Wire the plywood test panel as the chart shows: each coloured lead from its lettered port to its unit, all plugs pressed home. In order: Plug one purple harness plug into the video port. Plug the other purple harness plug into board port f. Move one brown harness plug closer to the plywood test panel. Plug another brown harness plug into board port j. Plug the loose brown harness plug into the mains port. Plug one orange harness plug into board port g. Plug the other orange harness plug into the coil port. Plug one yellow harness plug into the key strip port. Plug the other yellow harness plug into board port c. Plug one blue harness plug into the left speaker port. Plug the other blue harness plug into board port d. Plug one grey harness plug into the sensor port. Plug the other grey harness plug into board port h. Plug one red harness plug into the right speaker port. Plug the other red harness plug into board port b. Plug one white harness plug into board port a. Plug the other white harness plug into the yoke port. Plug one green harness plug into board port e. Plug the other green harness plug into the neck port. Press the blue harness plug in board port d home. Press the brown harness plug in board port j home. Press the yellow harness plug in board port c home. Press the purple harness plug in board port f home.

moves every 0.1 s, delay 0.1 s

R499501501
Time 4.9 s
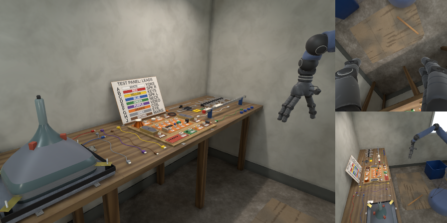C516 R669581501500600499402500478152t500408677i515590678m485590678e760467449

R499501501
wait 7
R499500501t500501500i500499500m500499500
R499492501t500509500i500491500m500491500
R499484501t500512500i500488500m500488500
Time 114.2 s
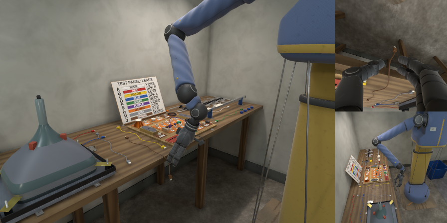C516 R514628474462592510472498404034t500471677i515528678m485528679e516479557

R497521510505478502500
R496521505503482502500
R494518499502488501500
R495515495501493501500
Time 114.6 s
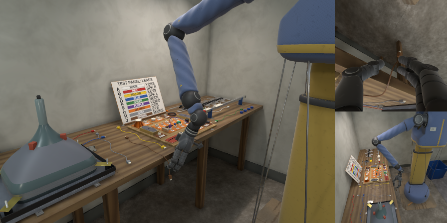C516 R512636477458591505497504400034t500471677i515528678m485528679e515480556

R496510493
R498507495
R499503497
hold
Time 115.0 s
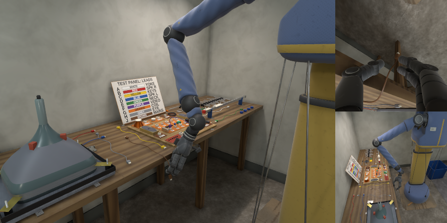C516 R510639474458590504499504400034t500471677i515528678m485528679e515483554

hold
hold
R499503497t500505500i500494500m500494500
R497506495500499501500
R496511493t500505500
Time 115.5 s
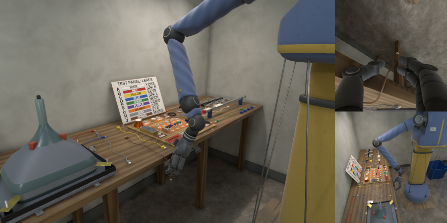C516 R510640474457590504499504400030t500473676i515525679m485525679e515483554

R496513492499499501500t500503499i500497499m500497499
R497512493t500501500i500499499m500500499
R498508496
R500504498m500501500
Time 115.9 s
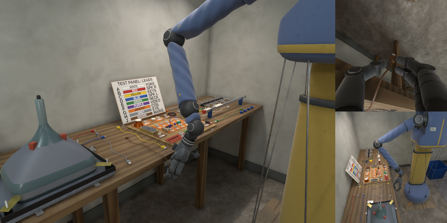C516 R508645471457590503500503400022t500476676i515522678m485522678e515487550

hold
hold
Rt500505500i500496500m500496500
hold
Rt500505500m500496500
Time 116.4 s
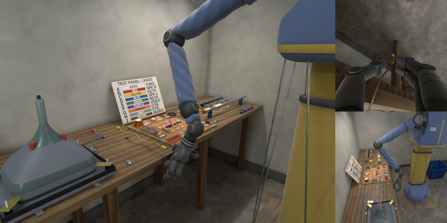C516 R508645471457590503500503400019t500479676i515520678m485521678e515488550

Rt500505500i500496500m500496500
Rt500504500m500496500
Rt500505500i500496500m500496500
Rt500505500i500496500m500496500
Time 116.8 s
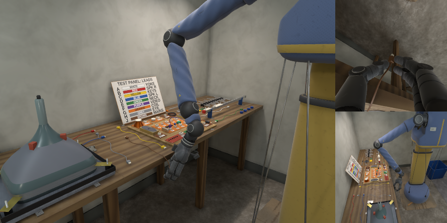C516 R508645471457590503500503400009t500484676i515516678m485516678e515488550

Rt500502500i500496500m500496500
Rt500499500i500501500m500496500
Rm500496500
Rm500496501
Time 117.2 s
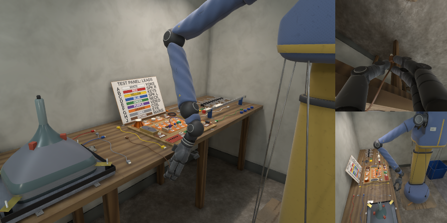C516 R508645471457590503500503400005t500485677i515515678m485511678e515488550

Rt500501500i500499500m500501500
Rt500506498i500495499m500498499
Rt500510496i500492497m500495497
Rt500512495i500490497m500492497
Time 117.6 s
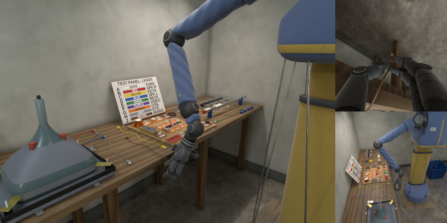C516 R508645471457590503500503400002t500487676i515515678m485509678e515488550

Rt500509496i500490496m500494497
Ri500489496
Ri500488496m500497499
Rt500503499i500490496m500500501
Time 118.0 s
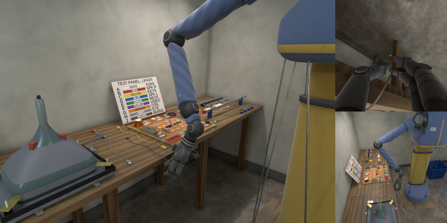C516 R508645471457590503500503400000t500491675i515515678m485504675e515488550

Rt500500501i500493497m500502501
hold
Rt500501500i500497499m500501500
Rt500502499i500500501m500499500
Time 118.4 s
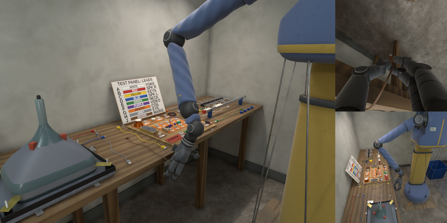C516 R508645471457590503500503400000t500488676i515514678m485506676e515488550

Rt500500498i500502500m500500499
Rt500499499i500503500m500502500
Rt500497499i500504499m500504500
Rt500491500i500508499m500512501
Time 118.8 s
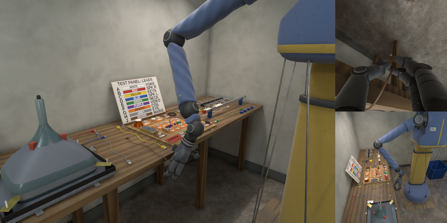C516 R508645471457590503500503400001t500488675i515518679m485506676e515488550

Rt500487501i500509500m500516502
Ri500505500m500514501
Rm500509501
Rt500497501
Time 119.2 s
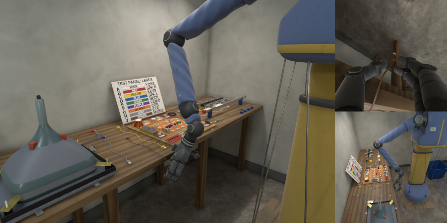C516 R508645471457590503500503400025t500476676i515525678m485522677e515488550

hold
hold
hold
hold
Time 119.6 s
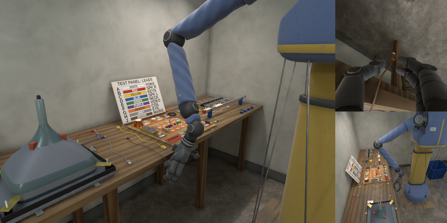C516 R508645471457590503500503400028t500474677i515525678m485524678e515488550

R502497501
R503494504t500497500i500503500m500504501
R506489508501500500500
R509484512501500499500m500503500e498482511
